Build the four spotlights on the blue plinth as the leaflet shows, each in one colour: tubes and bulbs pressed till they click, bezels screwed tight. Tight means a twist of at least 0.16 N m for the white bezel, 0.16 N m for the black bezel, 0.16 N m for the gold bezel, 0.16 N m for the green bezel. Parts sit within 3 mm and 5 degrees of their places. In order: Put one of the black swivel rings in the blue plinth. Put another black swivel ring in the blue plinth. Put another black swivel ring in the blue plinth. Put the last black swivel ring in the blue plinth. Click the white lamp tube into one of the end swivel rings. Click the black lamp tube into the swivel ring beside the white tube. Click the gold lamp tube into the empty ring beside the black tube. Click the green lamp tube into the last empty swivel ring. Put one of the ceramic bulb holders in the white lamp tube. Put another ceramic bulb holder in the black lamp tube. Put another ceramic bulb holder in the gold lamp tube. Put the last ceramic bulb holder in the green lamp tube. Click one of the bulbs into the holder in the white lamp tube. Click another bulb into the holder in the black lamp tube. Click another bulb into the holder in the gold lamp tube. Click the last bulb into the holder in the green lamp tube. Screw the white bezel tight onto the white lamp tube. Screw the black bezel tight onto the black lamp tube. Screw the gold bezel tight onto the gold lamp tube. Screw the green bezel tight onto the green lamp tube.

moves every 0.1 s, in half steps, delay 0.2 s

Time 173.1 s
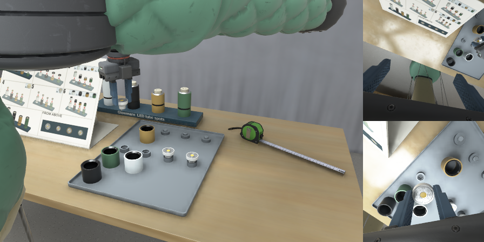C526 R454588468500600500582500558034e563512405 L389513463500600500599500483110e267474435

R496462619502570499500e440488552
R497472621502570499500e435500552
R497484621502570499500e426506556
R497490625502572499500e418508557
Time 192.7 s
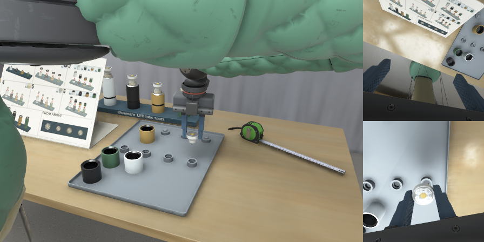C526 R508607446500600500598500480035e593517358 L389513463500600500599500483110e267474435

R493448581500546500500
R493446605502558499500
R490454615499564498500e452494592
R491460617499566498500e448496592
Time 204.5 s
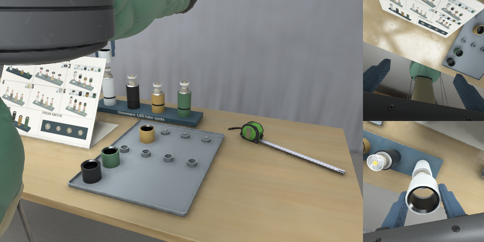C526 R425576549500600499403500476051e495508442 L388513463500600500598500483110e267473436

hold
hold
hold
hold
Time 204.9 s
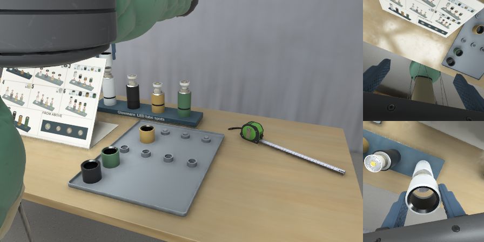C526 R425578549500600500403500476051e495509442 L389513463500600500599500483110e267473435

R507496495
hold
hold
hold
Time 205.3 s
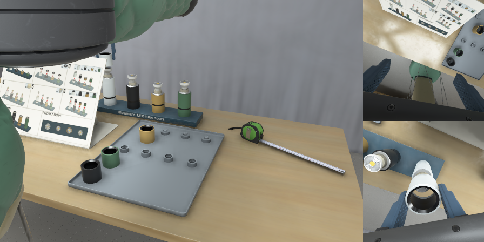C526 R425578549500600499403500476051e495509442 L388513463500600500599500483110e267473435

hold
R501506497
R503518497
R503528497
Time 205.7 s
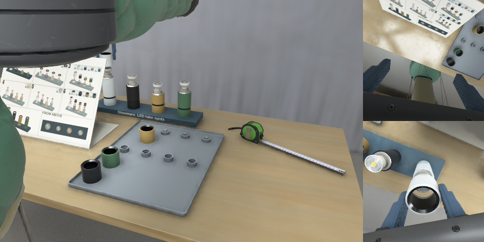C526 R426578549500600499403500476051e495509442 L388513463500600500599500483110e267473435

R503532497
R503532497
R503526497503500501500
R501520497
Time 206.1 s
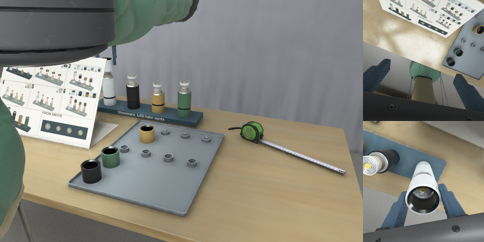C526 R426585549500600499403500476051e495513442 L388513463500600500599500483110e267473435

R503514497
R502508495
R503506497500508500500
R503504497500544500500e464508507
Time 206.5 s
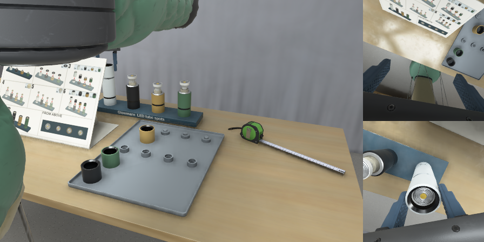C526 R426590549500600500403500476051e495516442 L388513463500600500599500483110e267473435

R503506497500584500500
R503506497500602500500
R505506496500604500500e469516504
R505506496500606500500
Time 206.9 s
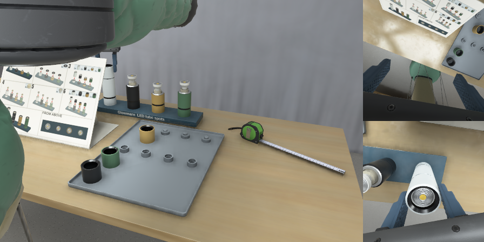C526 R426590549500600500400500509051e494516442 L388513463500600500599500483110e267473435

R504506494500606500500
R502506495500608500500e469516504
R502506495500606500500
R502506495501606502500e474512505
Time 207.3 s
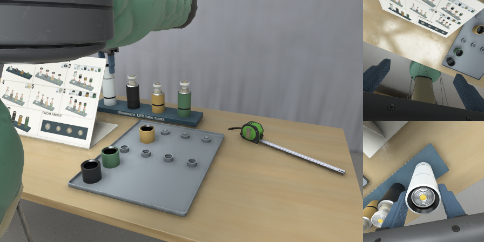C526 R426590549500600500436500577051e494517442 L388513463500600500599500483110e267473436

R502506495501604502500
R502506495500606500500
R502506495500604500500e469516504
R502506495501606502500
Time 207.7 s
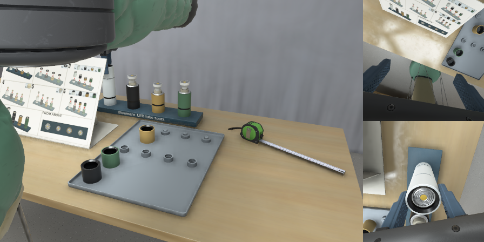C526 R426590549500600500511500599051e494516442 L388513463500600500599500483110e267473436

R503506497500606500500e472514501
R503506497500608500500
R501506497500606500500
R501506497500606500500e470512502
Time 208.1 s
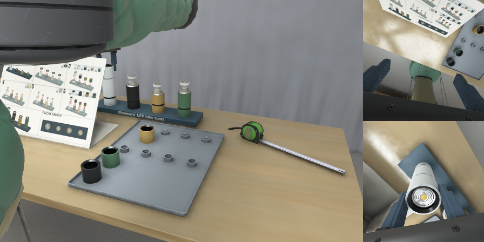C526 R426590549500600500579500562051e494516442 L388513463500600500599500483110e267473436

R503506497500606500500
R503506497500606500500
R503506497500606500500e471516504
R503506497500604500500
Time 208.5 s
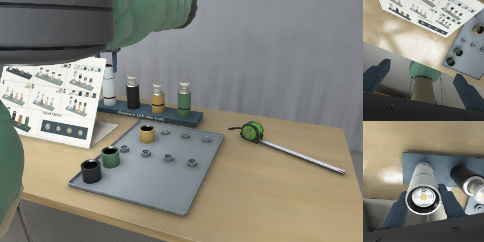C526 R426590548500600500599500487051e494517442 L388513463500600500599500483110e267473436

R503506497500606500500e469516504
R503506497500606500500
R503506497500606500500e471512504
R503506497500608500500
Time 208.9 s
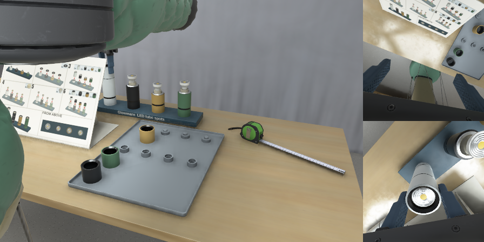C526 R425590549500600500559500419051e494517442 L388513463500600500599500483110e267473436

R503506497500604500500
R505506496500604500500e471516504
R505506496500600500511
R505506496500562500500
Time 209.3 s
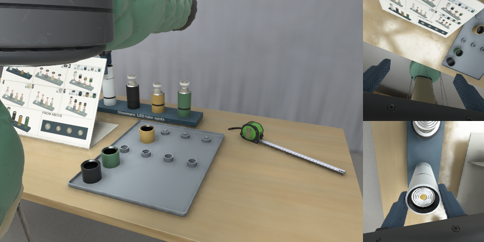C526 R425590549500600500484500401051e494518442 L388513463500600500599500483110e267473436

hold
hold
R500494496500494500500
R499492494500458500500
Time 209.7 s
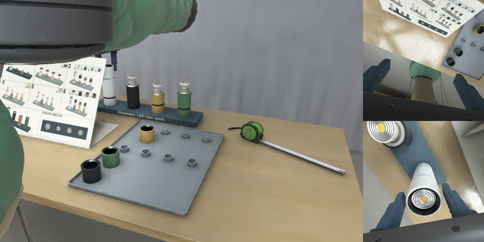C526 R426592549500600500441500420062e494519441 L388513463500600500599500483110e267473436

R500494496500420500500e468504503
R503496497500404500500
R501496497500400500500
R501498497500402500500e468506503
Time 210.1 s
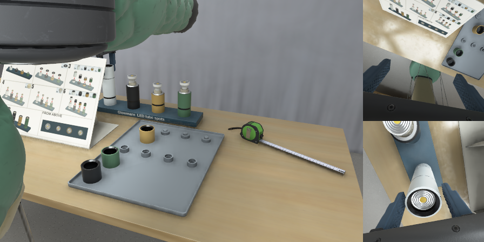C526 R426592548500600500469500405062e494518442 L388513463500600500599500483110e267473435

R501498497501400502500
R503494497500400500500
R502496495500400500500e467510505
R501496497500400500500
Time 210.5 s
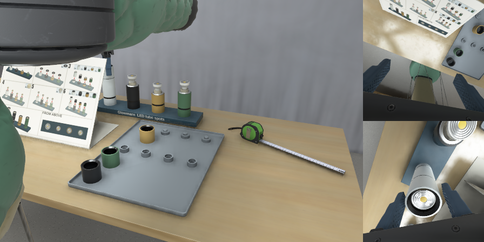C526 R426592549500600500544500410062e494518442 L388513463500600500599500483110e267473435

R503496497500400500500
R502498495500402500500e469508504
R501496497500400500500
R502494499500400500500
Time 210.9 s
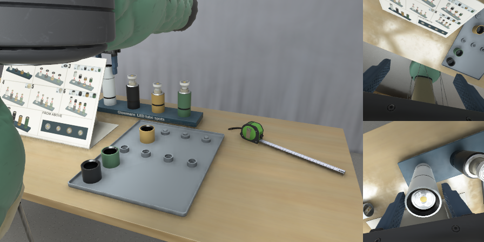C526 R426591549500600500594500465062e494518442 L388513463500600500599500483110e267473435

R501498497500398500500e467510503
R502498495500400500500
R502494495500400500500
R503496497500400500500e467508505
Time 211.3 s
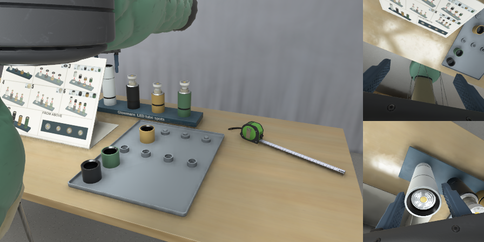C526 R426592549500600500592500540062e494517442 L388513463500600500599500483110e267473435

R501498497501402502500
R501496497501400502500
R503498497500400500500e466506506
R503496497502402499500
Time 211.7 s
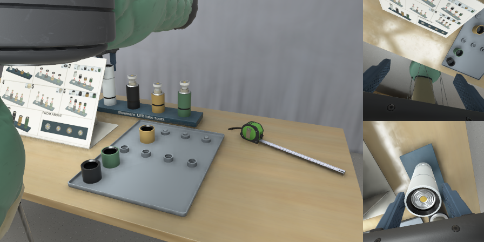C526 R426591549500600500538500593062e494517442 L388513463500600500599500483110e267473435

R500494496502400499500
R500498496500400500500
R501496497500402500500e466510506
R503496497500398500500
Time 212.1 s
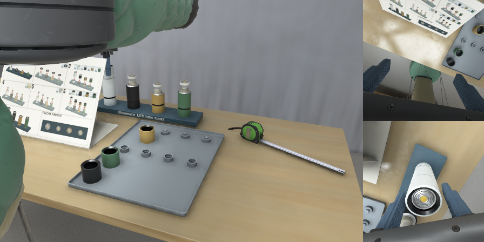C526 R426592548500600500462500593062e495517442 L388513463500600500599500483110e267473435

R501496497500400500500
R501498497500402500500e467508503
R503496497500402500500
R503494497501400502500
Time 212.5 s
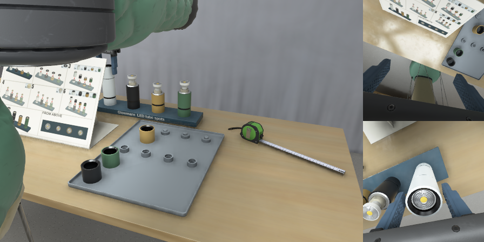C526 R426592549500600500409500541062e494517442 L388513463500600500599500483110e267473435

R502498495501406502500e470514506
R500496496500442500500
R501494497500480500500
hold
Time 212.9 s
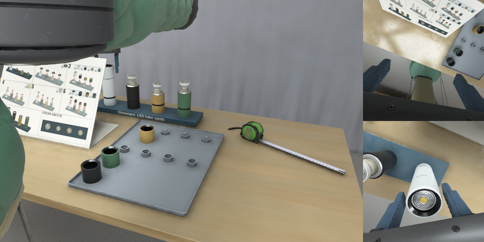C526 R426592548500600500405500468062e495517442 L388513463500600500599500483110e267473435

R503498497502500499483
hold
R501496497
hold
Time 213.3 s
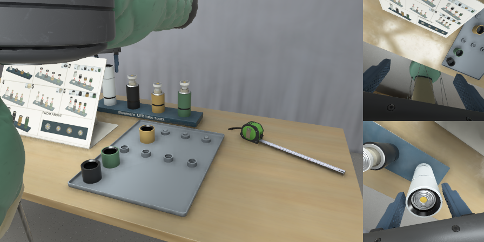C526 R426592549500600500408500460062e494516442 L388513463500600500599500483110e267473435

hold
hold
R501494497501544502492
R501494497501586502500e471512504
R503494497500598500500
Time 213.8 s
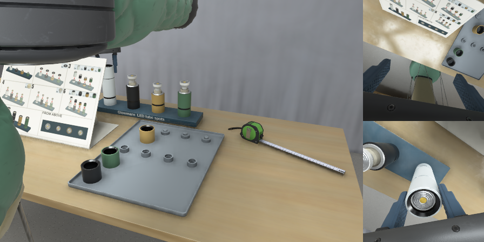C526 R426592548500600500407500464051e494516442 L388513463500600500599500483110e267473435

R503494497501598502500e470512506
R503494497501600502500
R503494497500602500500e468512503
R503494497501602502500
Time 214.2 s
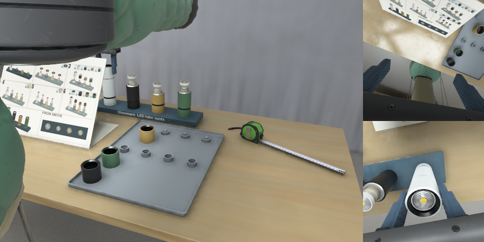C526 R426592548500600500407500537051e495516442 L388513463500600500599500483110e267473435

R503494497501600502500e468508507
R503494497500600500500
R503494497500602500500
R505494496500600500500e467512505
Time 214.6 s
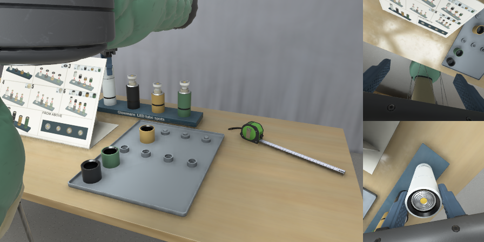C526 R425592549500600500460500592051e494516442 L388513463500600500599500483110e267473435

R505494496500602500500
R505494496500602500500
R505494496500598500500e467510505
R505494496500598500500
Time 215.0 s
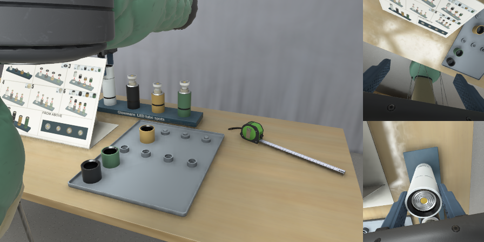C526 R425592549500600500536500593051e494517442 L388513463500600500599500483110e267473435

R504494494500602500500
R504494494500602500500e469510504
R504494494500600500500
R504494494500598500500
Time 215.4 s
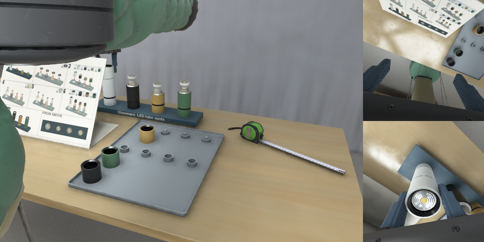C526 R426592549500600500591500542051e495518442 L388513463500600500599500483110e267473435

R504494494500600500500e467512505
R504494494500602500500
R502494495500598500500
R502494495500598500500e464510507
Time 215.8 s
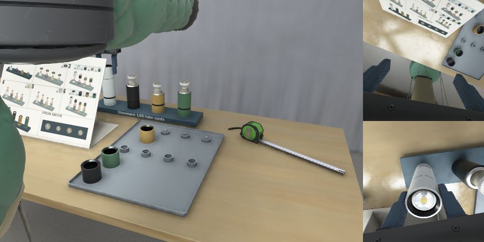C526 R426592549500600500594500467051e495517442 L388513463500600500599500483110e267473435

R502494495500600500500
R502494495500600500500
R502494495500602500500e467508505
R502494495500600500500
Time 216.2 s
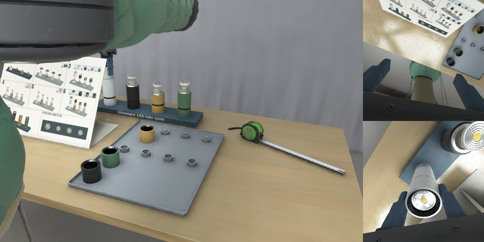C526 R426592549500600500546500411051e495518441 L389513463500600500598500483110e267473435

R502494495500602500500
R502494495500600500500e466512506
R500494496500594500511
R501494497500558500500
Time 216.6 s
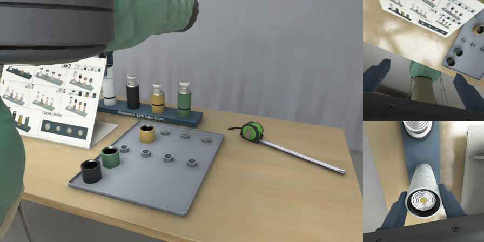C526 R426592549500600500472500404051e495518441 L388513463500600500599500483110e267473435

R501494497500520500500
hold
R500498496500492500500
R503498497500456500500
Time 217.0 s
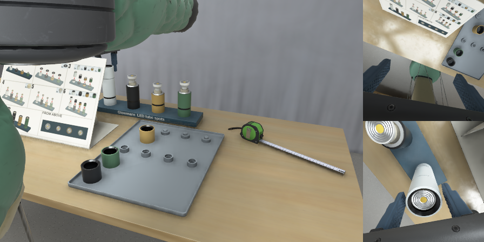C526 R426591549500600500439500420062e495518441 L388513463500600500598500483110e267473435

R503498497500420500500e469506504
R501498497500404500500
R501494497500398500500
R502496495500398500500e471506504
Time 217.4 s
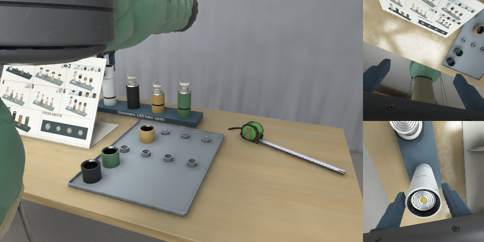C526 R426592549500600500476500403062e495518441 L388513463500600500599500483110e267473435

R502496495500400500500
R501494497500400500500
R501496497500402500500e466510506
R503498497500402500500
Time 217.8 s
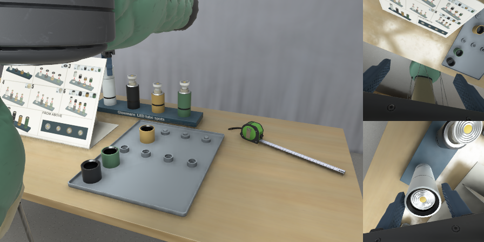C526 R426592549500600500552500414062e495517442 L388513463500600500599500483110e267473435

R503496497500400500500
R503496497500398500500e467510505
R501496497500398500500
R501496497500400500500
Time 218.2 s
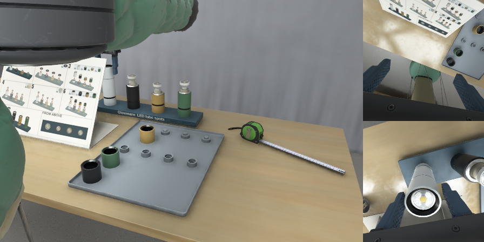C526 R426592549500600500596500474062e495518442 L388513463500600500599500483110e267473435

R502498495500402500500e469508504
R503496497500402500500
R501494497500402500500
R500496496500400500500e466510506
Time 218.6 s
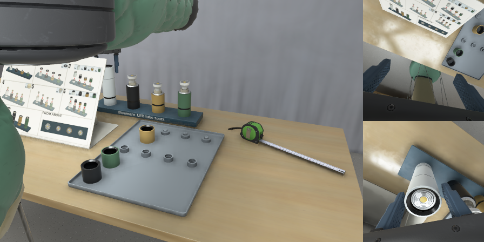C526 R426592549500600500588500548062e495517442 L388513463500600500599500483110e267473435

R503496497500400500500
R501496497500400500500
R500498496500398500500e468508503
R501496497502402499500
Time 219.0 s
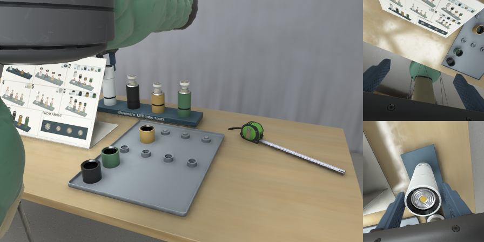C526 R426592549500600500529500596062e494517442 L388513463500600500599500483110e267473435

R503494497502400499500
R502498495500398500500e469512504
R503496497500400500500
R501494497500402500500
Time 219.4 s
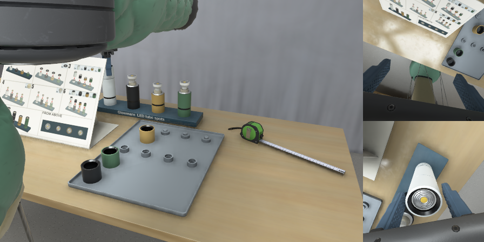C526 R426592548500600500455500589062e494517442 L388513463500600500599500483110e267473435

R501498497500402500500e466510506
R501498497500402500500
R501494497500398500500
R502496495500400500500e471510504
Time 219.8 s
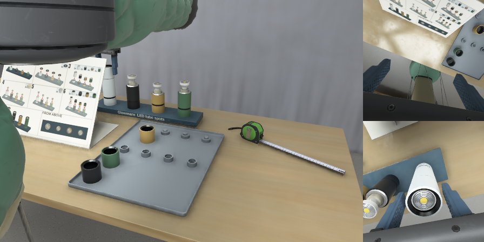C526 R426592549501600500406500533062e494517442 L388513463500600500599500483110e267473435

R503496497501406502500
R501496497501442502500
R502498495500482500500
hold
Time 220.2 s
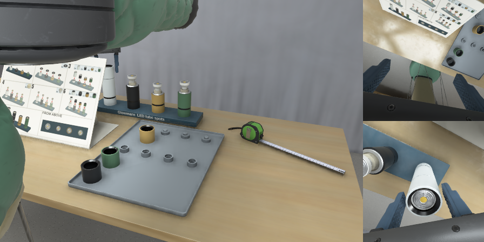C526 R426592549500600500407500464062e495516442 L388513463500600500599500483110e267473435

R501496497500500500483
R501496497
hold
hold
